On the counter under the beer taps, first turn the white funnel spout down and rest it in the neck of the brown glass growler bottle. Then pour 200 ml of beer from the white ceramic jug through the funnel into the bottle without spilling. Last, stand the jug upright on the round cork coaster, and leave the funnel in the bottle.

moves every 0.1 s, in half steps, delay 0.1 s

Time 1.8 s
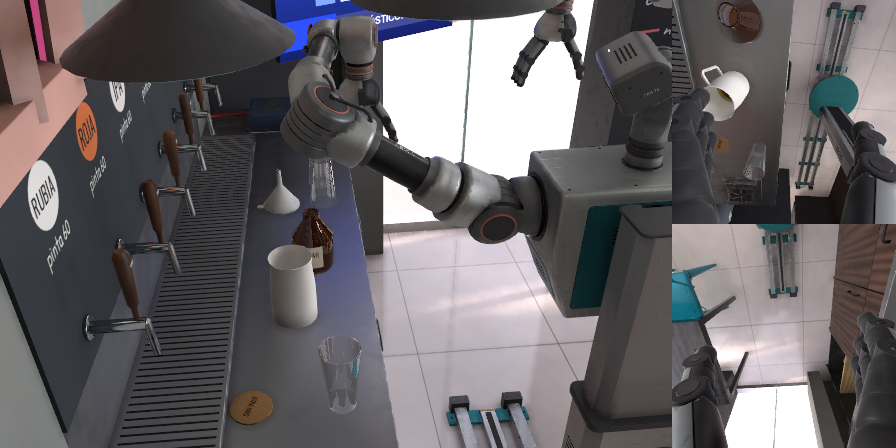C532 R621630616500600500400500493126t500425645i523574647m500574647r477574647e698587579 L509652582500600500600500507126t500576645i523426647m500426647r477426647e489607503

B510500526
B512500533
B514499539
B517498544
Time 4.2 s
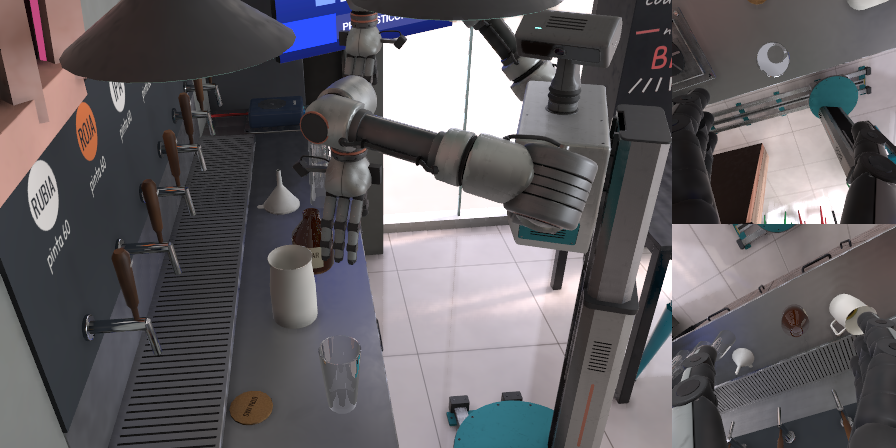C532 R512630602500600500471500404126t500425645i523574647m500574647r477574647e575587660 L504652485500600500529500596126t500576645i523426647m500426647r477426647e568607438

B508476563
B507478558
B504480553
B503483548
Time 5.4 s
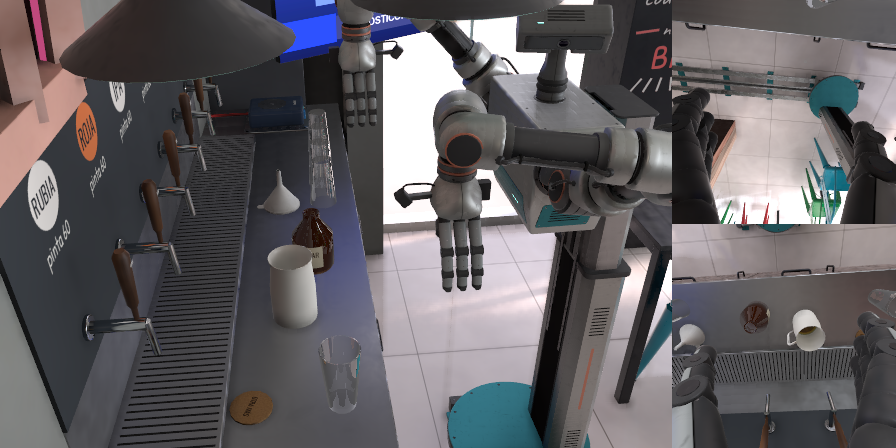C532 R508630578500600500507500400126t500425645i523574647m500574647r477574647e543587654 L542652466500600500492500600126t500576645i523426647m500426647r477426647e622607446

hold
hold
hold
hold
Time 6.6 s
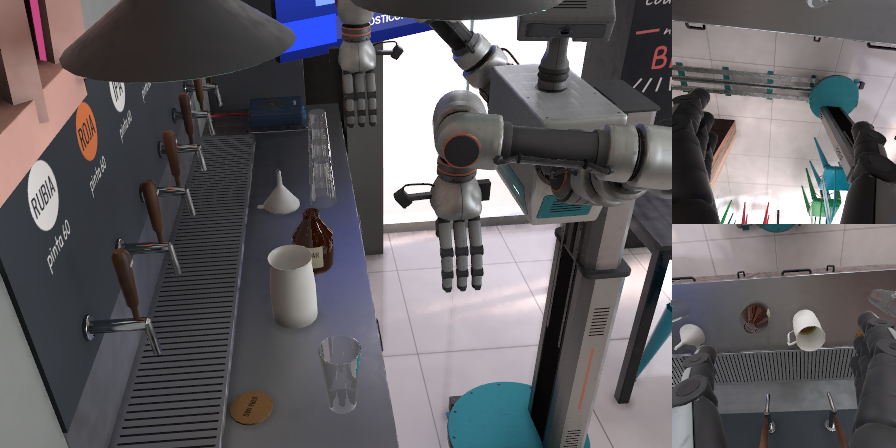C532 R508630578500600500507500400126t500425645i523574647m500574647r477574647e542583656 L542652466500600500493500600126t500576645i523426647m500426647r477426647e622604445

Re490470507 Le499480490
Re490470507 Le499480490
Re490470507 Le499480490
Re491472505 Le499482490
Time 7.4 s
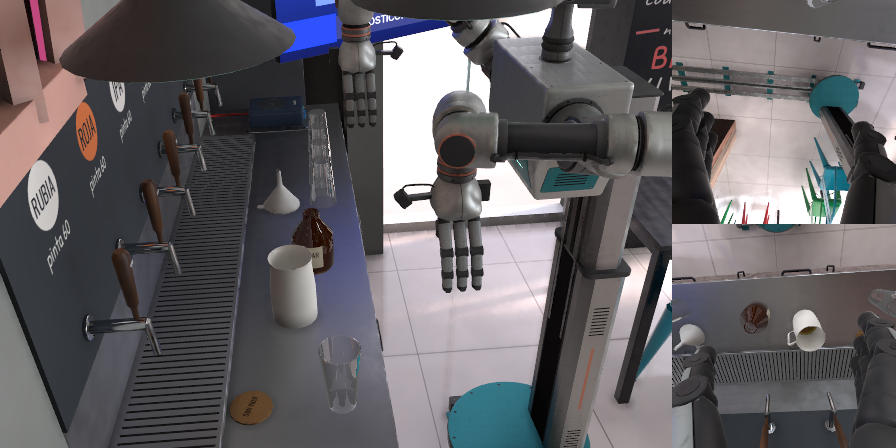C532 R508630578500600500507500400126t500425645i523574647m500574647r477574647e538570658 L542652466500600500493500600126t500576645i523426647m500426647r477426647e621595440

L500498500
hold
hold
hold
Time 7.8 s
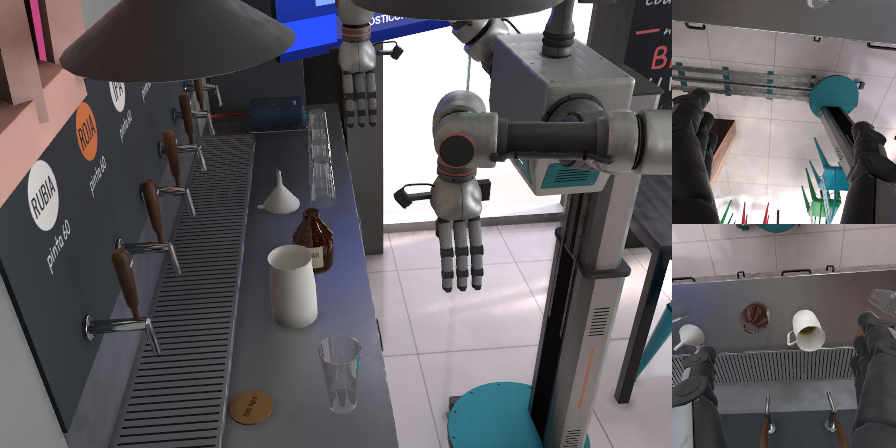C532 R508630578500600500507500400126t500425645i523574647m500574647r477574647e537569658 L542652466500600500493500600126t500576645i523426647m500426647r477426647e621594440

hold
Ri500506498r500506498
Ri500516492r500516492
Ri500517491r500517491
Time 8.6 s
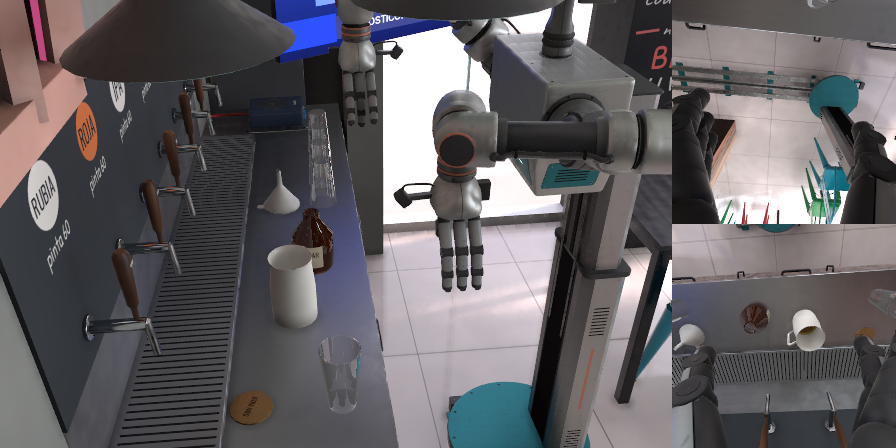C532 R508630578500600500507500400126t500424645i523600632m500574647r477600632e537569658 L542652466500600500493500600126t500576645i523426647m500426647r477426647e621594440

hold
R496504510499504499500t500501500i500501499r500501499
R491512522496510498500t500502500m500498500
R485522539493518496500t500504502i500499500m500493503r500499500
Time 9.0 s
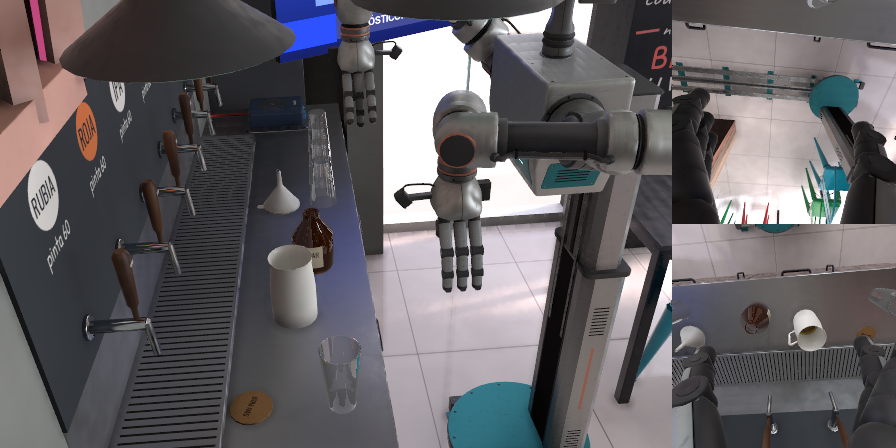C532 R507631579501600499505499400126t500425645i523602630m500574647r477602630e537569659 L542652465500600500493500600126t500576645i523426647m500426647r477426647e621594440

R478532555492526494500t500502500i500500499m500498500r500500499e496510559
R470542573489534494500t500503501i500500499m500496501r500500499e498516576
R464548584486540491500t500511503i500497502m500483503r500497502e501524591
R464550587485542490500t500502499i500501500m500499499r500501500e505530592
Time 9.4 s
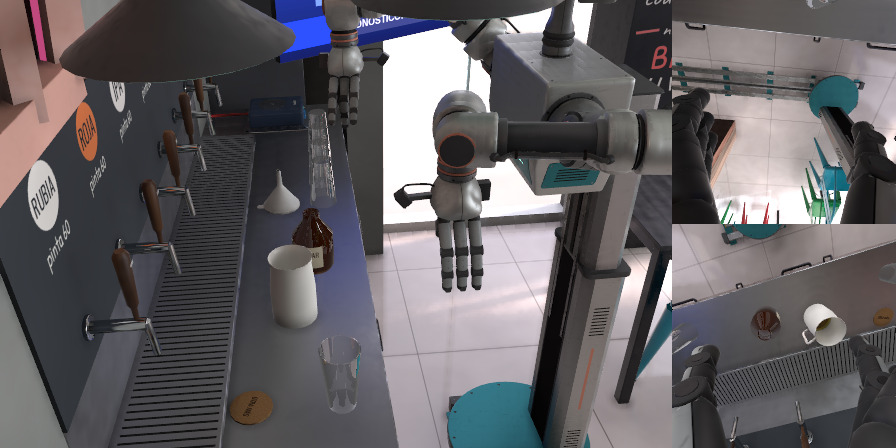C532 R502639593504600491482492402123t500428646i523602629m500569648r477602629e536572673 L542652466500600500493500600126t500576645i523426647m500426647r477426647e621594440

R464550590486542491500t500502499m500500498e511532592
R464552590486542491500t500499498m500504497e514536589
R466552588486542491500t500501498m500500498e517540587
R466552588486544491500t500503499m500497499e521542582
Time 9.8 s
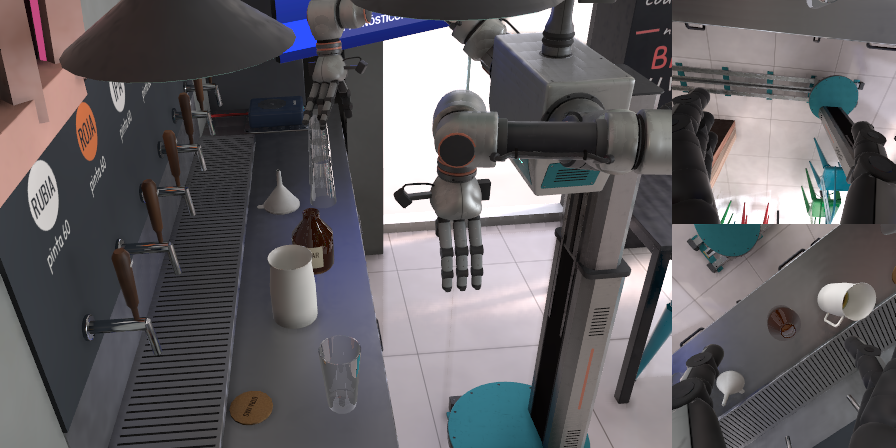C532 R494651613506597477450483415115t500432646i523603629m500565647r477603629e538579693 L542652466500600500493500600126t500576645i523426647m500426647r477426647e621594440

R464552590486544491500t500505500m500496500e524542577
R464552590486542491500t500505500m500495500e525544573
R466552588485542493500m500495500e528544567
R466552588486542494500t500503500m500495500e528558567
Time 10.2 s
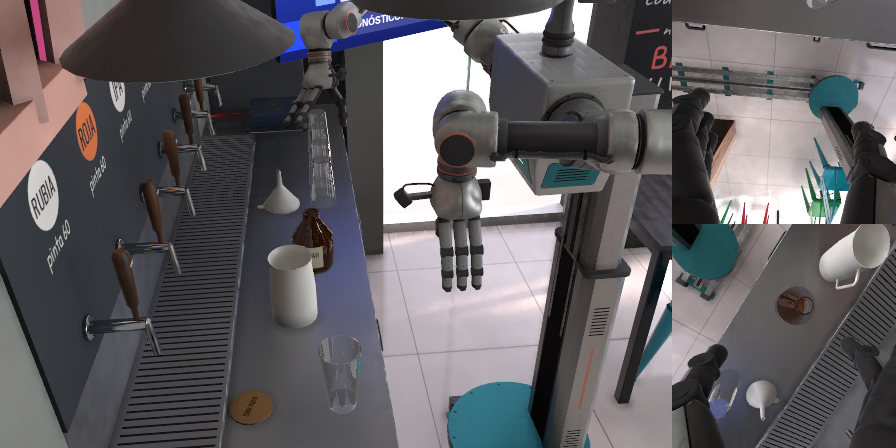C532 R486662633503593464424479439106t500436645i523603629m500560647r477603629e544589711 L542652466500600500493500600126t500576645i523426647m500426647r477426647e621594440

R466550588487542493500t500505500m500495500e527568566
R466552588486544491500t500503500m500495500e530562557
R464554587486544491500t500505500m500495500e530566552
R464552587486542491500t500503500m500496500
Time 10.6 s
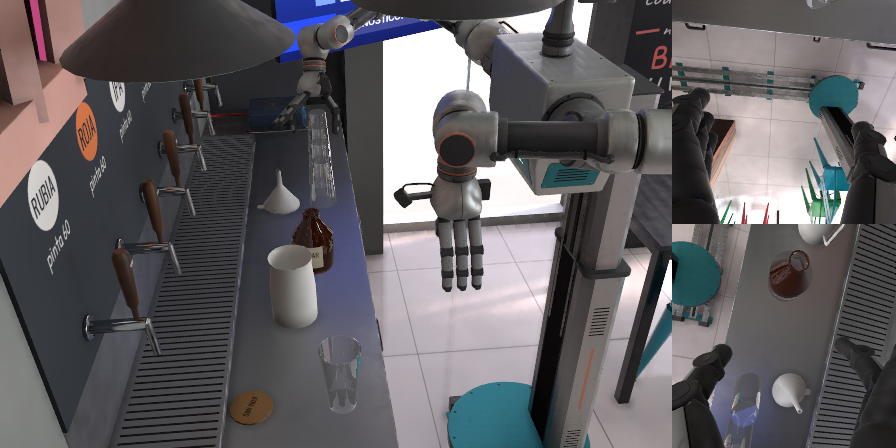C532 R479674653495589454407479470096t500440645i523602629m500555647r477602629e551603725 L542652466500600500493500600126t500576645i523426647m500426647r477426647e621594440

R466552588486542491500t500505500m500495500
R466552588487544493500t500506500m500497500
R466552588486544494500t500507500i500498502m500486500r500498502
R467552587485542493500t500500499i500500499m500498500r500500499
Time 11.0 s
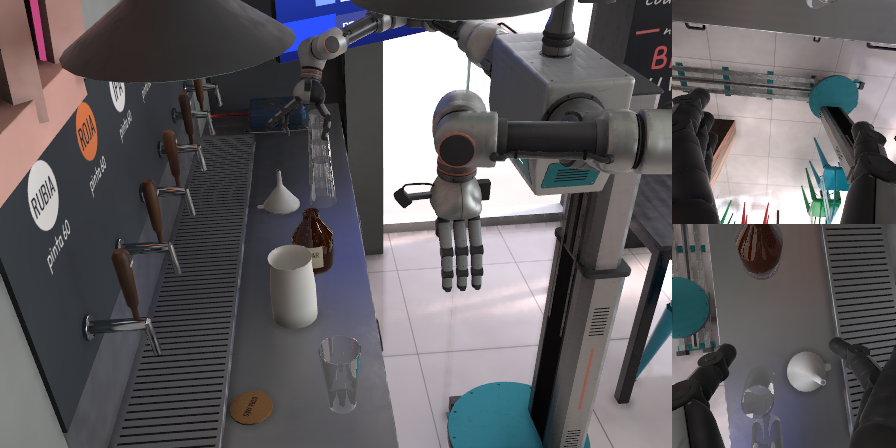C532 R471686672484584448401484505087t500445645i523602629m500550646r477602629e557615733 L542652466500600500493500600126t500576645i523426647m500426647r477426647e621594440

R467552587486542491500t500504500m500495500
R466554586487542493500t500508500i500501499r500501499
R464552581487542493500t500504500i500502498m500490499r500502498
R466550566489536494500t500501500i500503497m500498500r500503497
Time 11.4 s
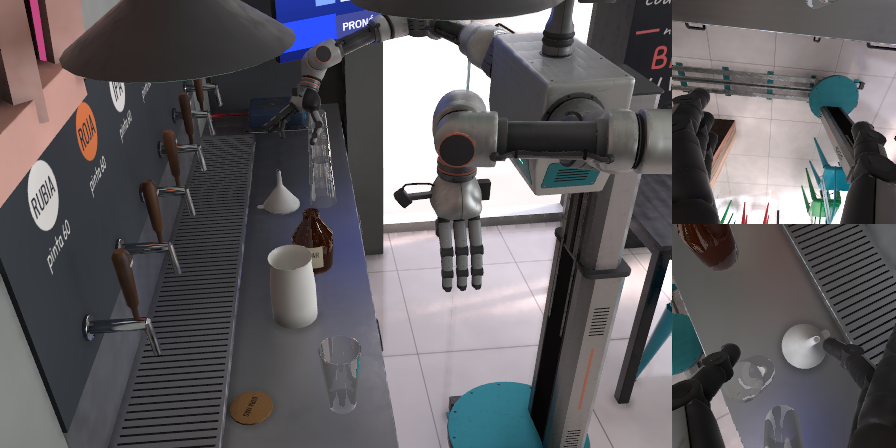C532 R464698692472579446408493538076t500450645i523599632m500544647r477599632e560622736 L542652466500600500493500600126t500576645i523426647m500426647r477426647e621594440

R469552546492530494500t500504500i500503497m500495500r500503497
R471550519494522497500t500509500
R475548499496512498500t500505500i500503497m500491499r500503497
R479542487t500500499i500504497m500498500r500504497
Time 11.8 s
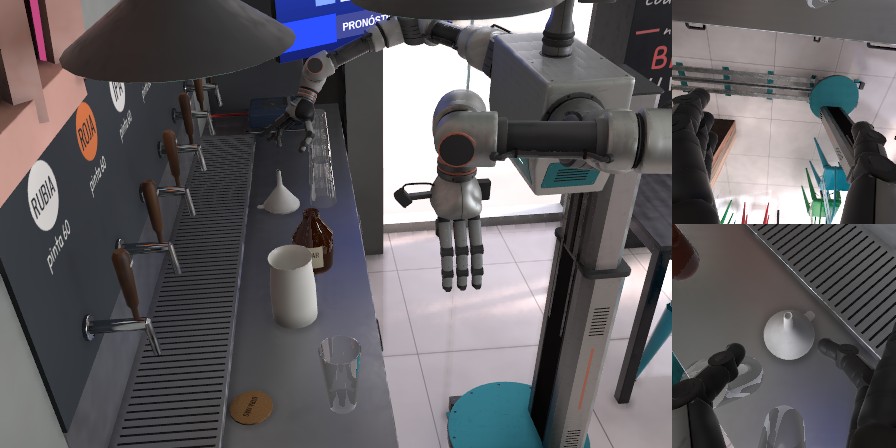C532 R457709700464577447417500556066t500455645i523599632m500539646r477599632e556628735 L542652466500600500493500600126t500576645i523426647m500426647r477426647e621594440

R483534480500502500500t500503499m500498500
R490524481t500504500
R495514489t500505500
R497506494t500505500
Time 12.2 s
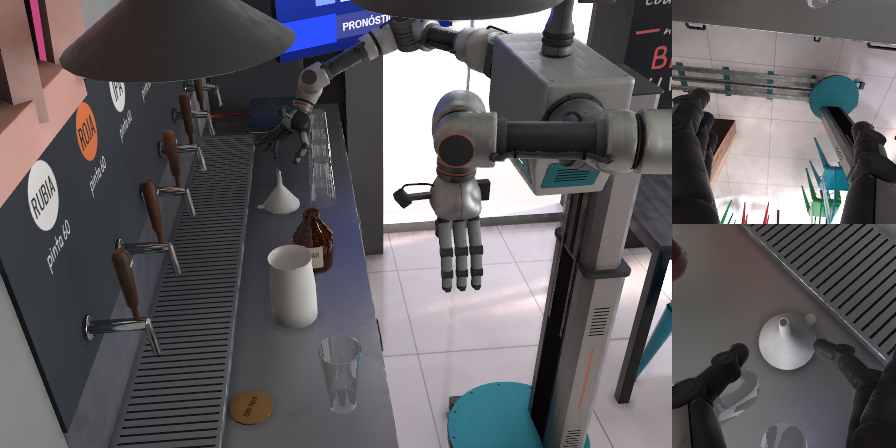C532 R454716697464577447418501557060t500458645i523602630m500536646r477602630e551632731 L542652466500600500493500600126t500576645i523426647m500426647r477426647e621594440

Rt500504500i500499501m500493500r500499501
Rt500509499i500496504m500486498r500496504
Rt500501500i500500499m500499500r500500499
Rt500501500i500501499m500504500r500501499
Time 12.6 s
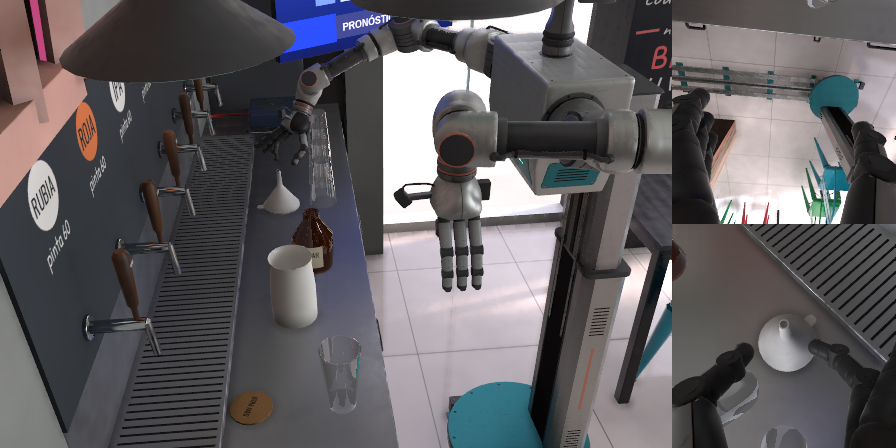C532 R454716697464577447418500557046t500464645i523601631m500528646r477601631e550632730 L542652466500600500493500600126t500576645i523426647m500426647r477426647e621594440

R499502499i500503497m500508501r500503497
R497506497t500501501i500503498m500503501r500503498
R494512494t500502500i500504496r500504497
R493516490i500503498m500497500r500503498
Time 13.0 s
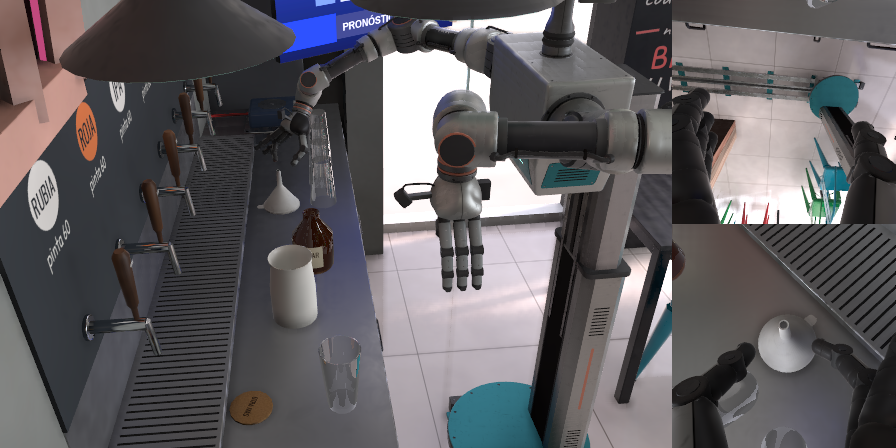C532 R453717696464577447418500557052t500464645i523601631m500534647r477601631e550632730 L542652466500600500493500600126t500576645i523426647m500426647r477426647e621594440

R492518489t500502500i500501499m500496500e485500490
R492520489t500507499i500496503m500490498r500498502
R492518489t500505500i500499500m500497500r500501499
R493518490i500501499m500494499r500499501
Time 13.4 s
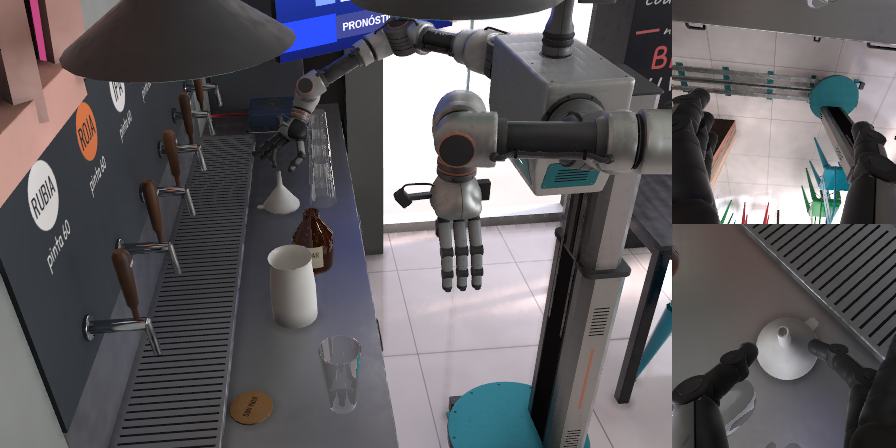C532 R451721694464577447418501557043t500467645i523599632m500528646r477602630e547634728 L542652466500600500493500600126t500576645i523426647m500426647r477426647e621594440

R493516490i500505496m500500501r500500499
R493516490t500504500m500497500
R495514491i500503497m500496499r500502498
R495510491t500501500i500502498m500499500
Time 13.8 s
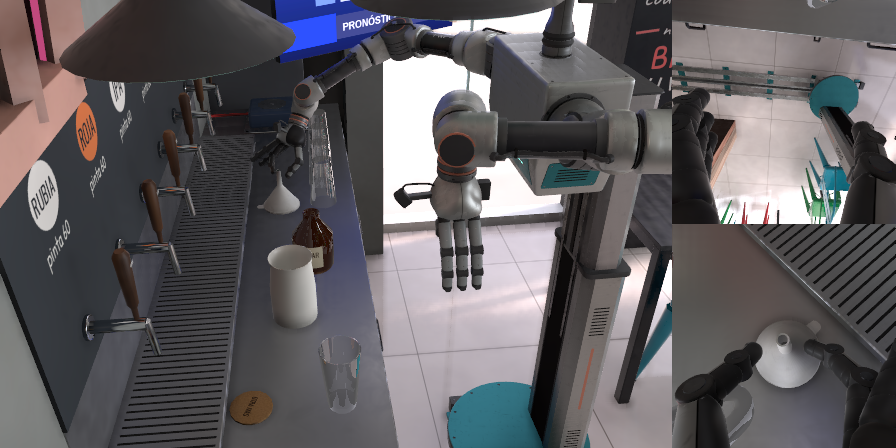C532 R450725691464577447418501557037t500471645i523601630m500526646r477599632e544636725 L542652466500600500493500600126t500576645i523426647m500426647r477426647e621594440

R496508493t500501500i500501499m500498500
R499506496t500507499i500498502m500490498r500502498
Rt500501500i500501500m500499500r500504497
Rt500508498i500497502m500490497r500502498
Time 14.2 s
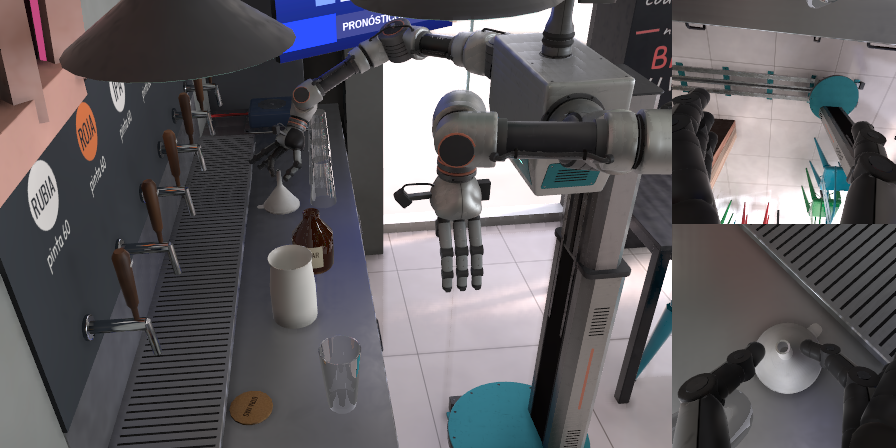C532 R449727690464577447418500557028t500474644i523602630m500520645r477599633e543637724 L542652466500600500493500600126t500576645i523426647m500426647r477426647e621594440

Rt500501501i500501499m500501502r500504496
Rt500504501m500498502
Rm500500502
Rt500504500m500496500
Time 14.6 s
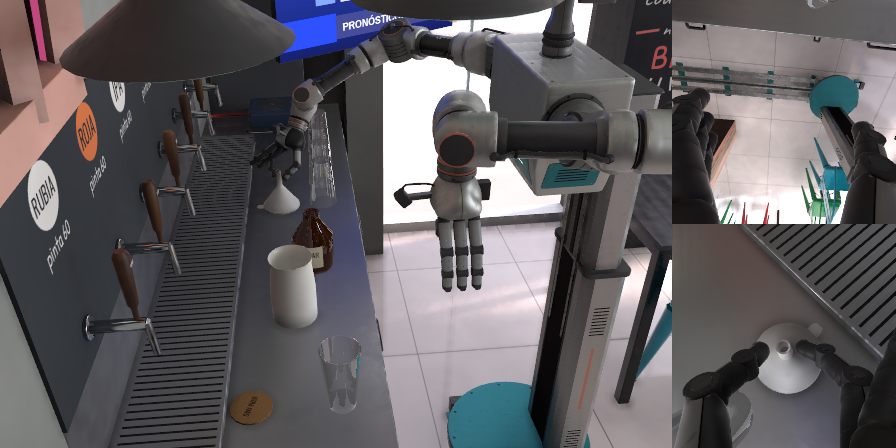C532 R449727690464577447418500557023t500477645i523600632m500519647r477602630e543637724 L542652466500600500493500600126t500576645i523426647m500426647r477426647e621594440

Rt500505500m500495500
Rt500505500m500495500
Rt500505500m500495500
Rt500505500m500495500
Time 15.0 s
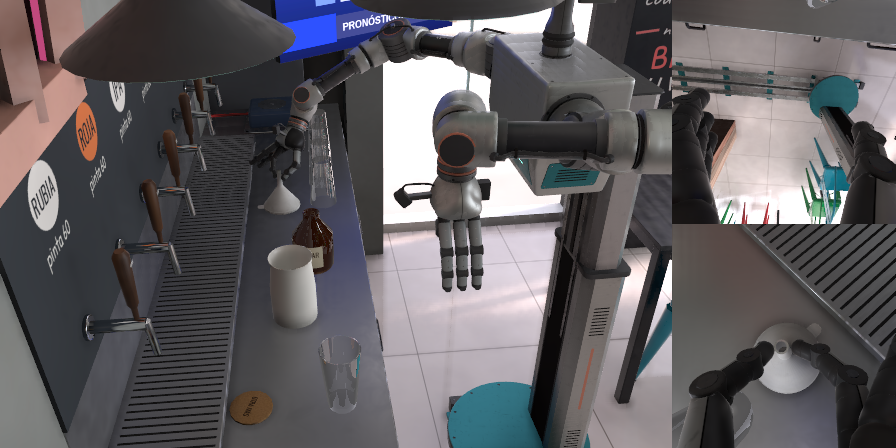C532 R449727690464577447418500557014t500482645i523601631m500514647r477603629e543637724 L542652466500600500493500600126t500576645i523426647m500426647r477426647e621594440

Rt500503499m500494498r500499501
Rt500509496i500499501m500485493r500496503
Rt500514493i500496504m500477488r500494505
Rt500515493i500493506m500477488r500494505
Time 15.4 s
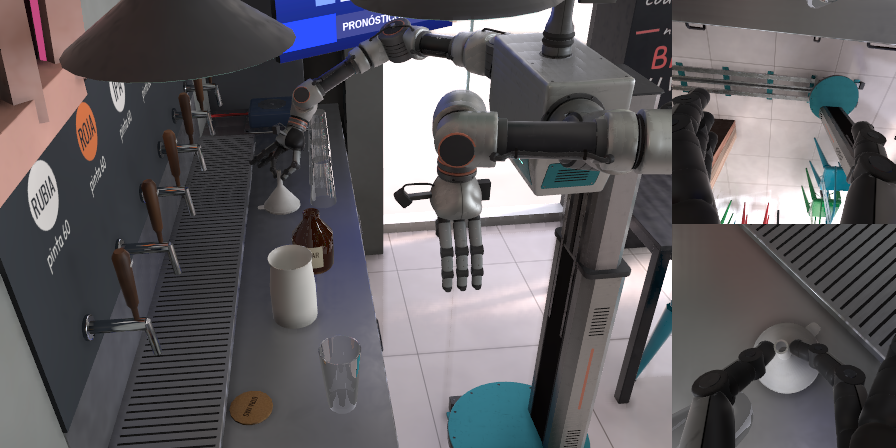C532 R449727690464577447418500557011t500483645i523600631m500512647r477601630e543637724 L542652466500600500493500600126t500576645i523426647m500426647r477426647e621594440

Rt500516493i500492506m500477488r500494505
Ri500494505r500494505
Ri500494504r500493505
Ri500494504r500493504
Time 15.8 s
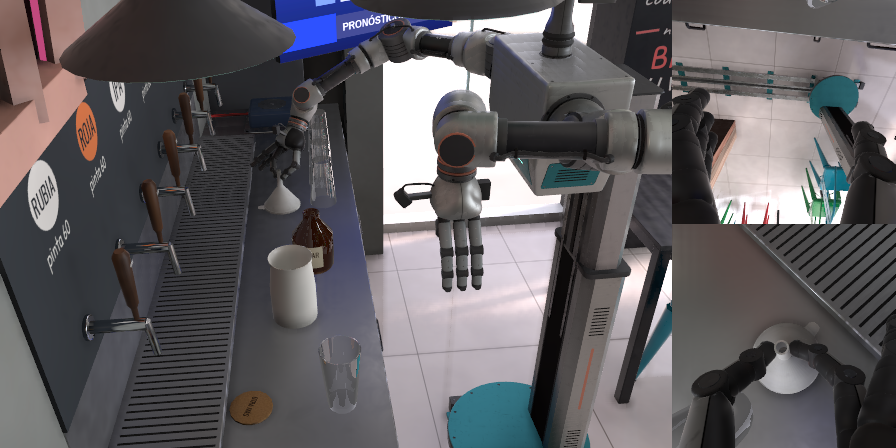C532 R449727690464577447418500557010t500484644i523592638m500512646r477594636e543637724 L542652466500600500493500600126t500576645i523426647m500426647r477426647e621594440

Rr500493504
Ri500495503r500493504
R499496499r500493504
R500490494r500493504
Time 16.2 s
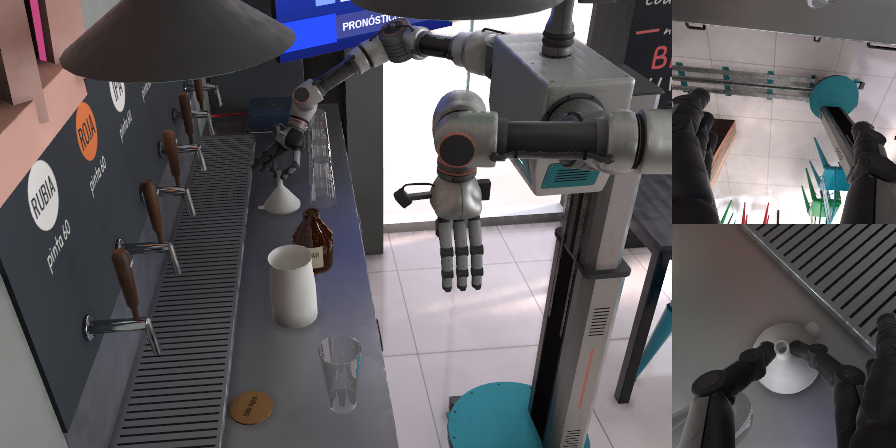C532 R449727690464577447418500557010t500484644i523586641m500512646r477586641e543637724 L542652466500600500493500600126t500576645i523426647m500426647r477426647e621594440

R502486482i500498501r500493503
R502484465
R504486441
R506492422i500498501
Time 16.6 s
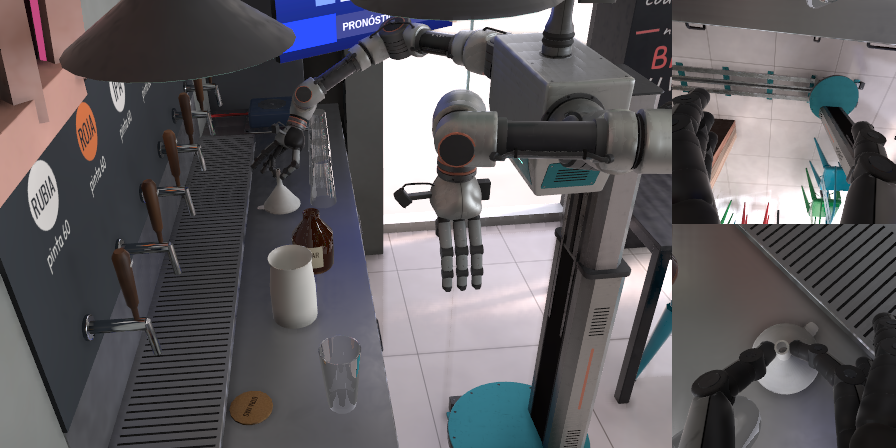C532 R449724684464577447418500557010t500484644i523584643m500512646r477578645e543635724 L542652466500600500493500600126t500576645i523426647m500426647r477426647e621594440

R505494415
R503496414
R506500414i500498501
R506502419e471482467
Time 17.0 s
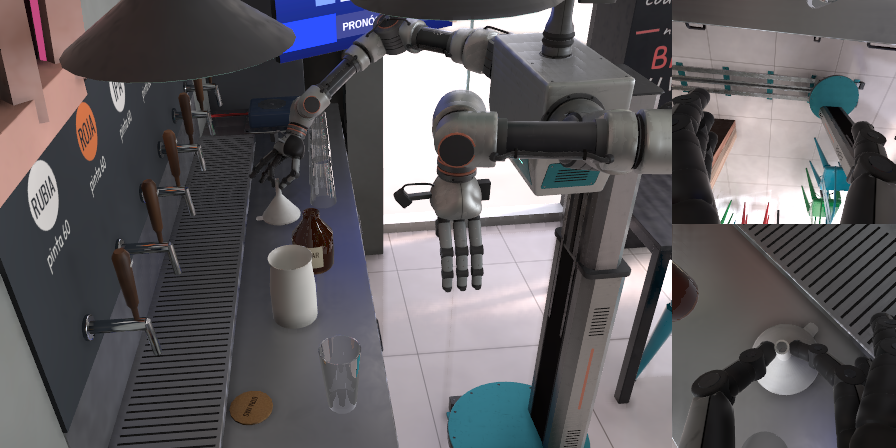C532 R450723665464577447418500557010t500484644i523583643m500512646r477578645e538630720 L542652466500600500493500600126t500576645i523426647m500426647r477426647e621594440

R504506429e474494470
R504510441e478502474
R502516459e483508480
R502516473e490508487
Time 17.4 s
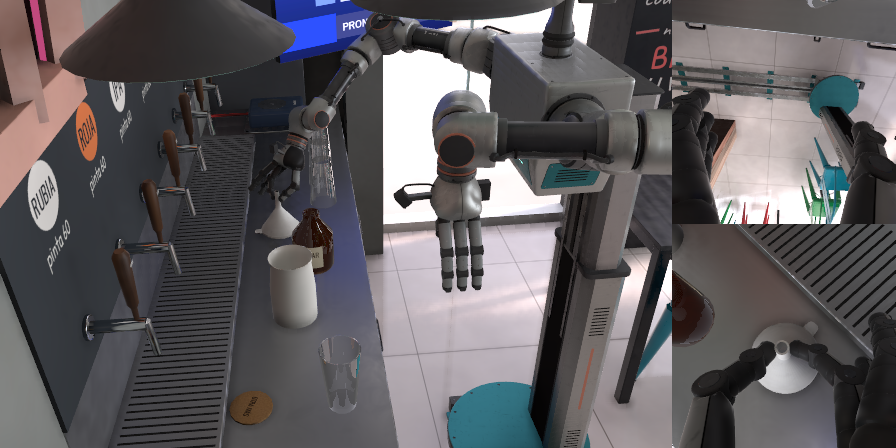C532 R451724650464577447418500557010t500484644i523582644m500512646r477578645e533627713 L542652466500600500493500600126t500576645i523426647m500426647r477426647e621594440

R503512489e494508494
R500506497e501508501
R500504500e504508504
Re501504501
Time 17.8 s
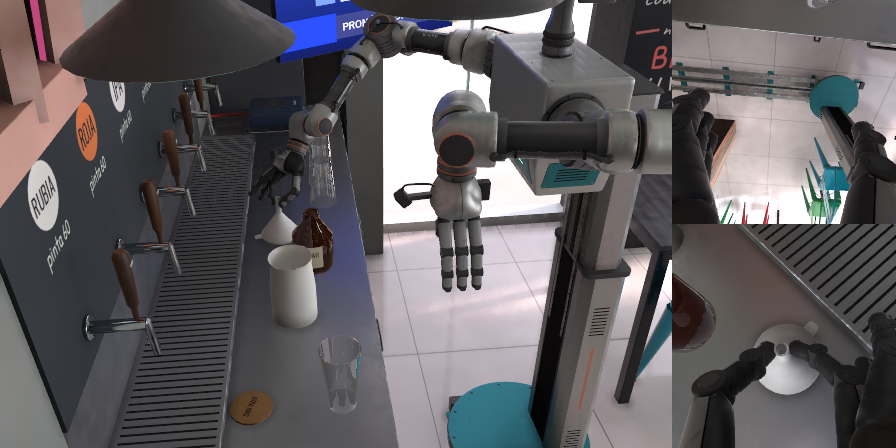C532 R451727648464577447418500557010t500484644i523582644m500512646r477578645e531629712 L542652466500600500493500600126t500576645i523426647m500426647r477426647e621594440

hold
hold
Rt500512495i500499500m500482492
Rt500504499m500494498
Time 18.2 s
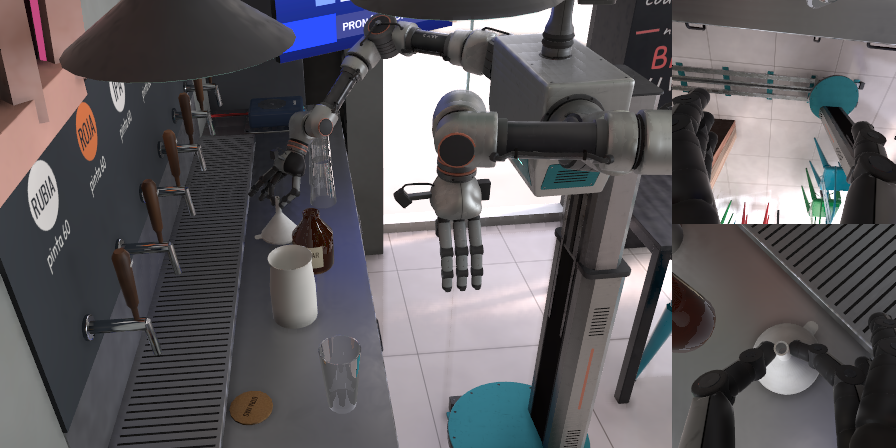C532 R451727648464577447418500557010t500484644i523582644m500512646r477578645e531630712 L542652466500600500493500600126t500576645i523426647m500426647r477426647e621594440

Rt500499500i500501500m500501500
Rt500499500i500501500m500501500
Rt500498500m500501500
Rt500498500m500502500
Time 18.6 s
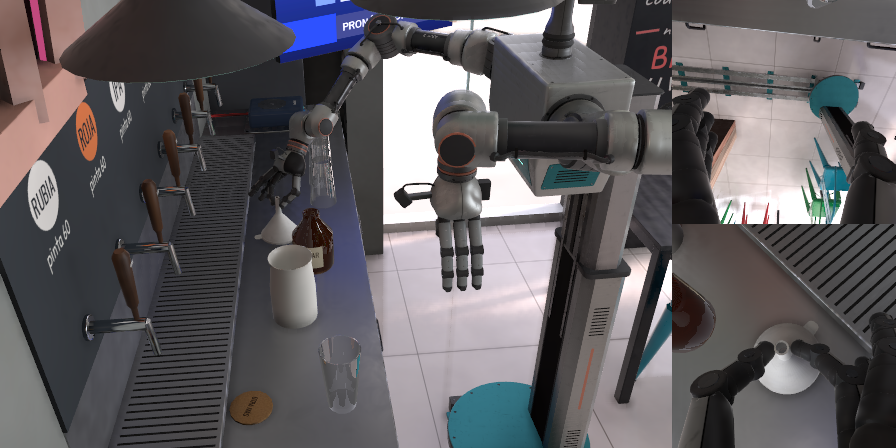C532 R451727648464577447418500557014t500482645i523582644m500514647r477578645e531630712 L542652466500600500493500600126t500576645i523426647m500426647r477426647e621594440

Rt500494500i500506497m500507500r500507497
Rt500488500i500511493m500513500r500516492
Rt500484500i500514490m500517500r500515492
Rt500488500r500513491
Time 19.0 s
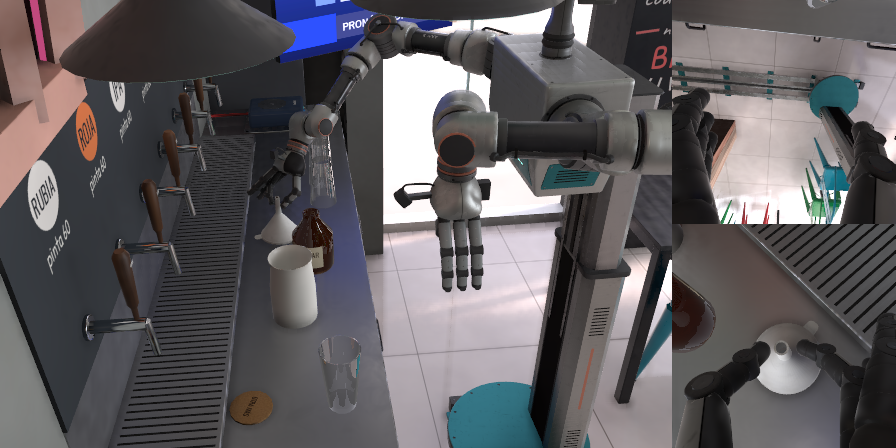C532 R451727648464577447418500557028t500476645i523589640m500522647r477587641e531630712 L542652466500600500493500600126t500576645i523426647m500426647r477426647e621594440

Rt500492500i500509493r500511492
Rr500510493
Ri500506495
Ri500505496
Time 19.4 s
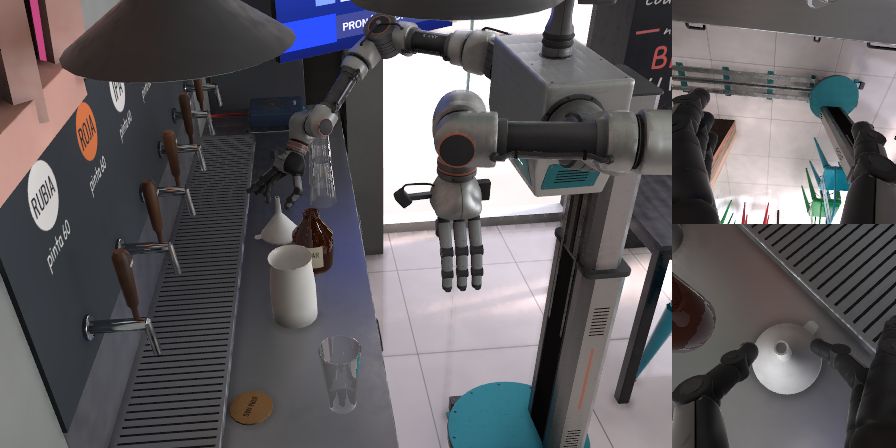C532 R451727648464577447418500557049t500466645i523594636m500532647r477601631e531630712 L542652466500600500493500600126t500576645i523426647m500426647r477426647e621594440

R500498500m500501500r500501499
R501492501496502504500r500502498
R504486504489502508500t500498500i500504497m500502500
R507474507480504514500i500504497
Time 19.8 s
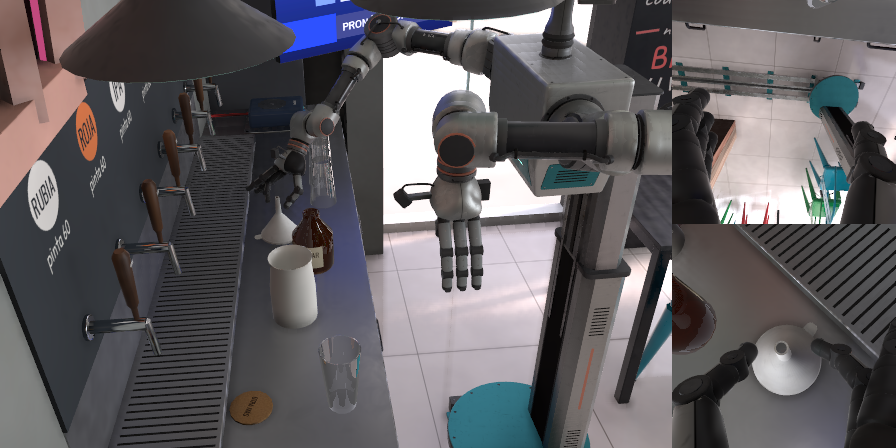C532 R451725648462574445418500557050t500465645i523596635m500533647r477601631e532629712 L542652466500600500493500600126t500576645i523426647m500426647r477426647e621594440

R510466510473508521500t500498500i500504497m500502500
R514464509468516528500t500498500i500504496
R517466506465524530500e518480519
R514474500468534530500i500503497e517506517
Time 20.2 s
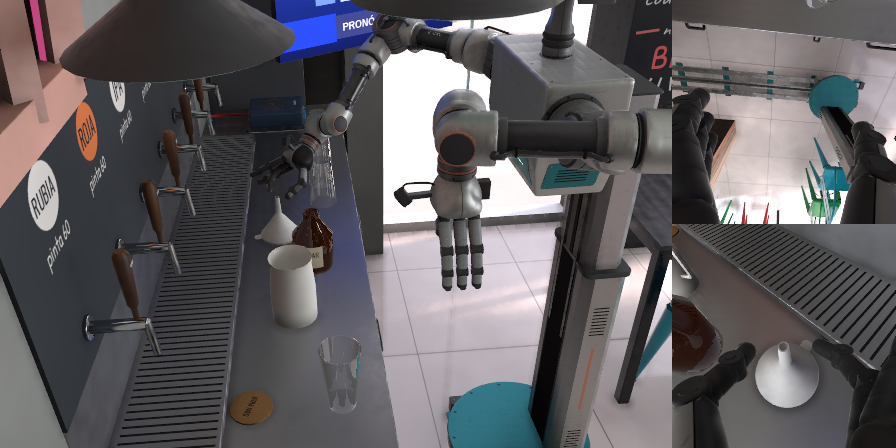C532 R453718650444553436424498565053t500464645i523600631m500535647r477601631e538629720 L542651466500600500493500600126t500576645i523426647m500426647r477426647e621594440

R514490497473542529500e514534514
R514504497478546529500e511566509
R516516496480550528500e502580496
R523532495484552527500e486586474
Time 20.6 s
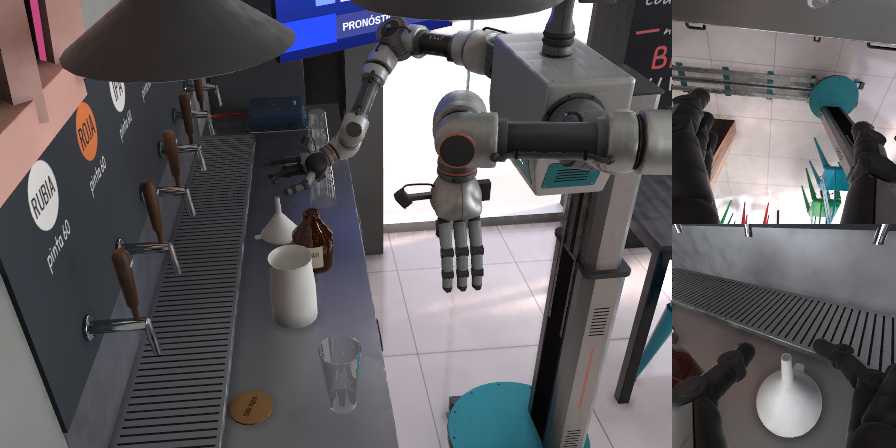C532 R455715649416526452449497586054t500463645i523602629m500535647r477601631e541636723 L542652466500600500493500600126t500576645i523426647m500426647r477426647e621594440

R527544491487550527500e476596451
R527548488490544524500
R524548488492538521500
R519538490495528515500
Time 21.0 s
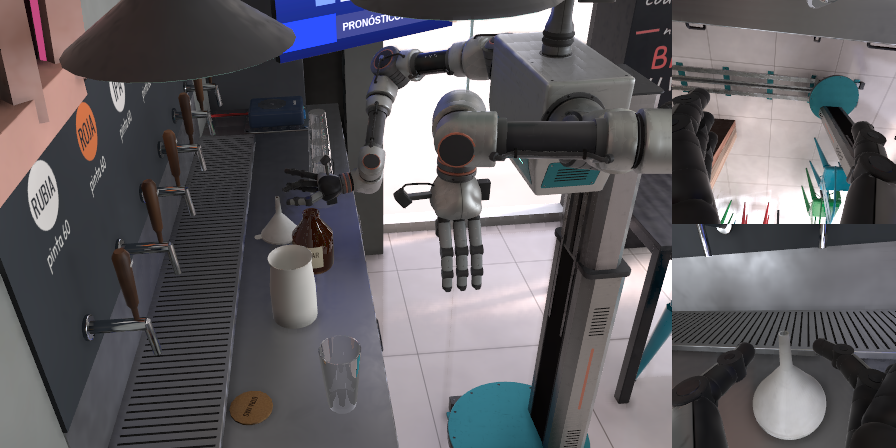C532 R460724648402507483483499598054t500463645i523602629m500535647r477601631e537655714 L542652466500600500493500600126t500576645i523426647m500426647r477426647e621593440

R514524495497518508500
R507512499498508504500
hold
hold
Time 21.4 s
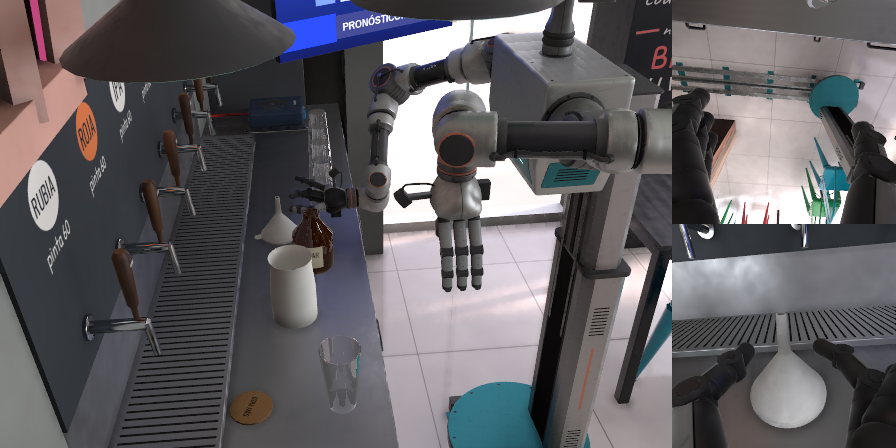C532 R463728648400500494494500600054t500463645i523602629m500535647r477601631e536665707 L542652466500600500493500600126t500576645i523426647m500426647r477426647e621594440

hold
R496502498
R492506497t500502500m500498500r500502498
R486510497t500504499i500499501m500494499r500501499
